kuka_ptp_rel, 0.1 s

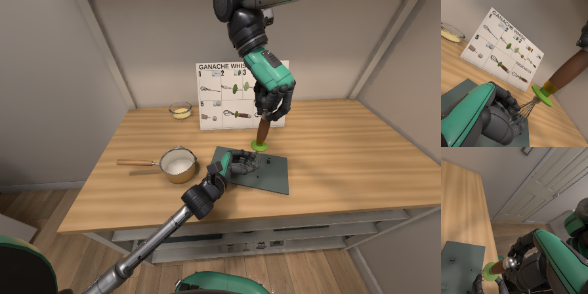R joints 128 0 -123 65 132 -116 170, 460 -49 298, -4 2 -100, -51 -86 0, 15, tips 15 29 124, 23 61 125, 6 57 125, -10 43 56, -22 42 51. L joints 0 20 -35 121 -13 -29 108, 454 -37 119, 39 -89 -25, -92 -40 1, 21, tips 16 -27 124, 21 -62 125, 4 -63 126, -12 -57 121, -28 -59 109. Torso joints 285. Base. Head 9 41. Camera 119 12 521, 69 11 -72, 15 -99 -1

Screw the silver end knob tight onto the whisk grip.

R: PTP_REL {A1 0.13, A2 0.14, A3 0.10, A4 0.54, A5 -0.43, A6 0.17, A7 -0.52}
R: GRIP(1.2)
R: SET_thumb({thumb_x -1.8, thumb_y -9.2, thumb_z 3.1})
R: SET_index({index_x 0.3, index_y 5.9, index_z 3.0})
R: SET_middle({middle_x 0.3, middle_y 3.0, middle_z 1.0})
L: PTP_REL {A1 -0.04, A2 -0.02, A3 -0.01, A4 0.05, A5 -0.05, A6 -0.01, A7 -0.01}
L: GRIP(5.4)
